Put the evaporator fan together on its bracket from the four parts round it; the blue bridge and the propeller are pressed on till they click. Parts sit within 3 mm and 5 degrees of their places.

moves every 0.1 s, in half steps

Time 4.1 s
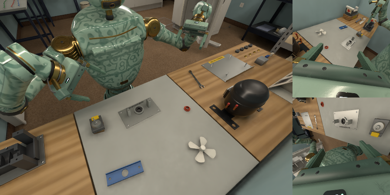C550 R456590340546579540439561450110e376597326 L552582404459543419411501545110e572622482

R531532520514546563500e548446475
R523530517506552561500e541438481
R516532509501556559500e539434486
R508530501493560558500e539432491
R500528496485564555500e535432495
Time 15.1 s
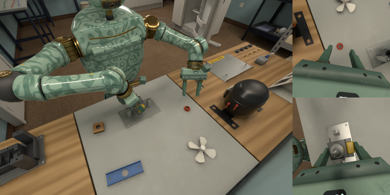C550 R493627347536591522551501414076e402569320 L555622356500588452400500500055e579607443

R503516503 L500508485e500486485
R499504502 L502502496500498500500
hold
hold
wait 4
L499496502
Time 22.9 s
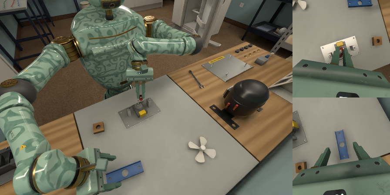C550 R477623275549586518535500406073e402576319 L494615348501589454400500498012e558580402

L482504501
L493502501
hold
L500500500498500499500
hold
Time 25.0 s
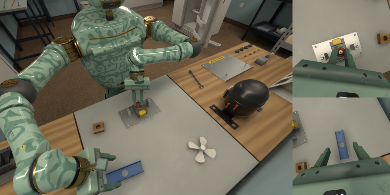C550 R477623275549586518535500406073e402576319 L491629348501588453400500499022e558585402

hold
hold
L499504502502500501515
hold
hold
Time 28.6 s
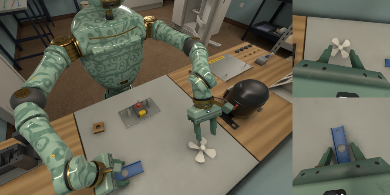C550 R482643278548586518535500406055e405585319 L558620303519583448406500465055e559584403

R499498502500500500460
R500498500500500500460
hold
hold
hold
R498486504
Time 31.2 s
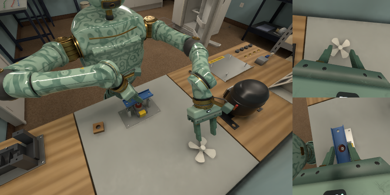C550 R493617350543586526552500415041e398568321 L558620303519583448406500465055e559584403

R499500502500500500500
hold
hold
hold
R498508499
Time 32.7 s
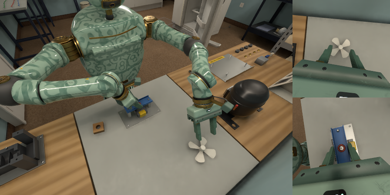C550 R492629350545586526552499414041e397574320 L558620304519583448406500465055e559584403

R499512497
hold
hold
R499516497
R499522497
R499528497
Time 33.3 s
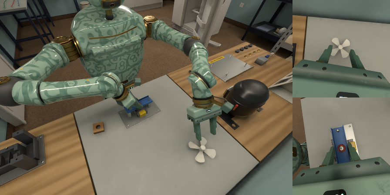C550 R492629350545585526552499414041e397575320 L558620304520583447406500465055e559584403

R499532497
R499534497
hold
hold
R499522497
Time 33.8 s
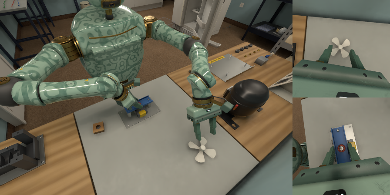C550 R492630350546585526552498415041e397575320 L558620304520583447406500465055e559584403

R498512499
R498502499e506486501
R498496499
R498494499
hold
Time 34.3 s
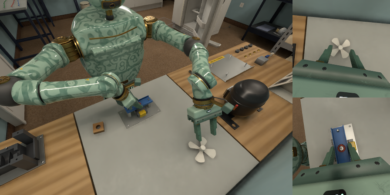C550 R492630350545586526552499414041e397574320 L558620303519583448406500465055e559584403

hold
R498496499499502502515
hold
R496490498499500502500
R496478498
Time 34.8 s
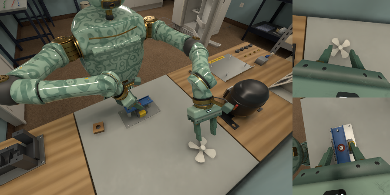C550 R492628349544586526551499414056e397573320 L558620303519583448406500465055e559583403

R491458496500502500500
R483442493500506500500
R473436482500516500500
R464436467502526501500
R450448450501532503500
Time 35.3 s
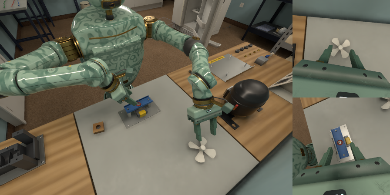C550 R486613344548586519538499408056e389567322 L558620303519583448406500465055e559584403

R440462437501532503500 L500500500501500498497
R438474432500534500500 L500510496
R437480429500534500500e432502525 L502524490
R437480429499534502500e440498528 L505544483500498500487
R435478428501534503500 L507560479499498502483
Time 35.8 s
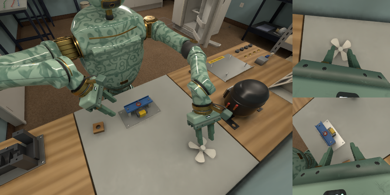C550 R469606325551586504508500400056e370567329 L559627300520583448407500464035e557586401

R440480433501530503500 L504562480
R446482439499526502500 L504554486
R460488457499518502500 L502538496
R474492474499510502500 L500524500
R488496486 L500512500
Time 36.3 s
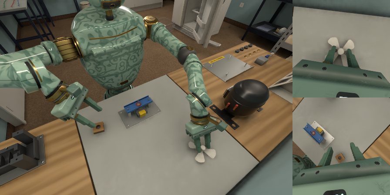C550 R458602312550587495490500400056e362569333 L560639298520583448407499464035e553593399

R495498496500502500500 L500504500
hold
hold
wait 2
R501500503
hold
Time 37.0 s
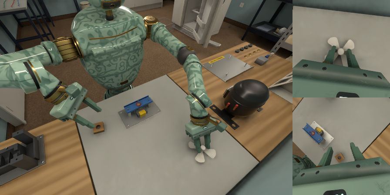C550 R458602312550587495490500401056e361569334 L560639298520583448407500464035e553593399

hold
hold
L499498502500500500465
hold
hold
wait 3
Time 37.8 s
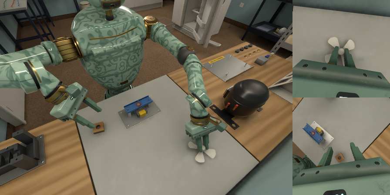C550 R458602312550587495490500401056e361569333 L560639298520583448407500464019e553593399

L497486501
L494470504500502500500
L483450514500506500500
L469436526500510500500
L459422535500514500500
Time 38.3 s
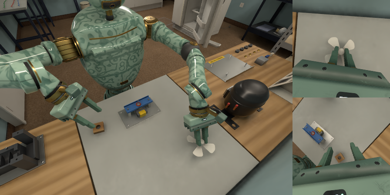C550 R458602312550587495490500401056e361569333 L555627301517583447405500469019e557589401

L449418541500518500500
L437426549502522501500e529470528
L430440557502524501500
L422456564500522500500
L416474568502522501500
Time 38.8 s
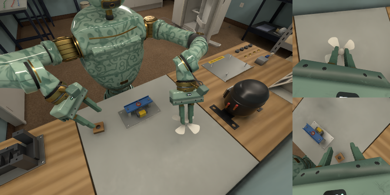C550 R458602312550587495490500401056e361569334 L537611316507582444401501488019e565581409

L413488569501522503500
L413496571501522503500
L413500571502522501500
L413500571502522501500
L413500571502522501500
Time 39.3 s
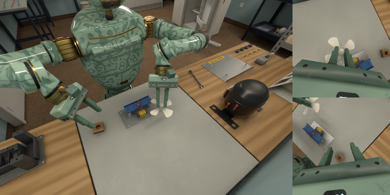C550 R458602312550587495490500401056e361569334 L515610334496583444400500508019e569580413

L412500573502520501500
L415502570501518503500
L419506565501516503500
L433512554500514500500
L452514540500510500500
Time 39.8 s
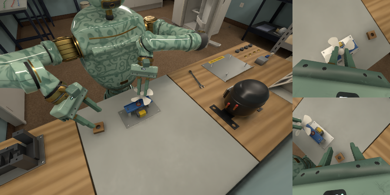C550 R458602312550587495490500401056e361569334 L495612351488583445402500522019e567579411

L472512525502506501500
L486506512502504501500
L494502504
L497500503
hold
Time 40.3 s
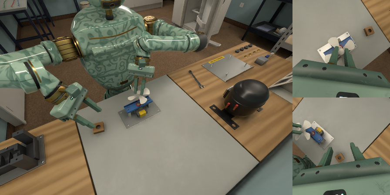C550 R458602312550587495490500401056e361569334 L492614353486583446403500524019e566580410

hold
hold
L496500489
L493502480
L493504480
L494508484498500499500
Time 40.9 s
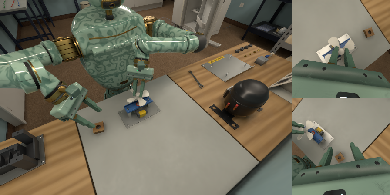C550 R458602312550587495490500401056e361569334 L491614350486583446403499524019e564581408

L497510492
L499512497
L500516500
L499520502
L497524501
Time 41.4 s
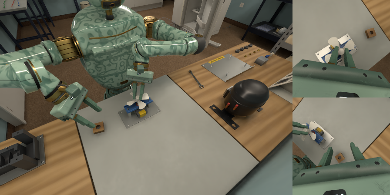C550 R458602312550587495490500401056e361569334 L491618349487583445403500524019e564583407

L499518502
L499514502
hold
R500500500
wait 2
L499520502
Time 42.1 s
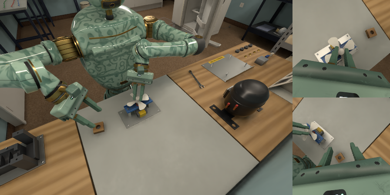C550 R458602312550587495490500401056e361569334 L491619349486582445403500524019e564584408

L499526502
L499530502
L497532501
hold
hold
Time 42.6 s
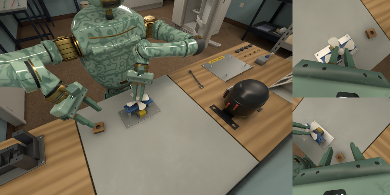C550 R458602313550587495490500401056e361569334 L491619349486581443403500524019e564585408

L497522501
L497512501
L497504501
L497496503
L498494504
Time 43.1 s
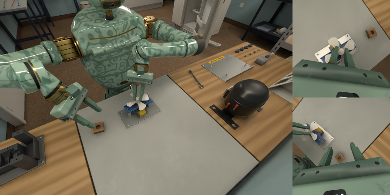C550 R458602312550587495490500401056e361569334 L491619348487582445403500524019e564584408

hold
hold
hold
L498496504502500501516
hold
L499488506
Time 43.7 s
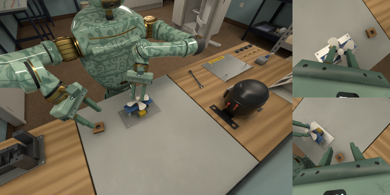C550 R458602312550587495490500401056e361569334 L491619349486583445403500524035e564584408

L501476507
L504456517
L512440527
L540442534
L568456538
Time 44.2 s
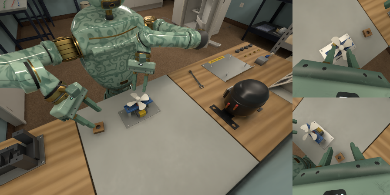C550 R458602312550587495490500401056e361569334 L495607354486583446403500524035e567577412

L589470536
L596480535
L597486533
L597486533
L591486531
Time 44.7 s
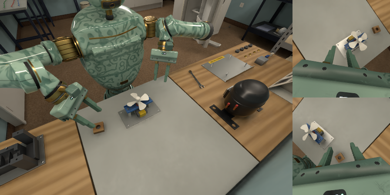C550 R458602312550587495490500401056e361569334 L519601363486583446403500524035e581578436

L580488528
L559492521
L538494512
L519496506
hold
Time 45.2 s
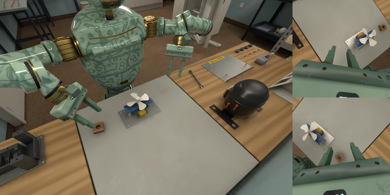C550 R458602312550587495490500401056e361569334 L533599368486583446403500524035e584579450

hold
hold
hold
hold
hold
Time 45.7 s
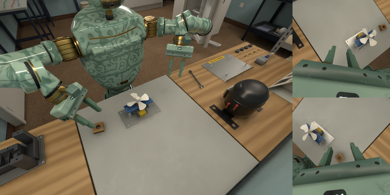C550 R458602312550587495490500401056e361569334 L534599368487583446403500524035e584579450

hold
hold
hold
hold
hold
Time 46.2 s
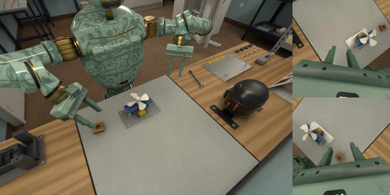C550 R458602312550587495490500401056e361569334 L534599368487583446403500524035e584579450

done
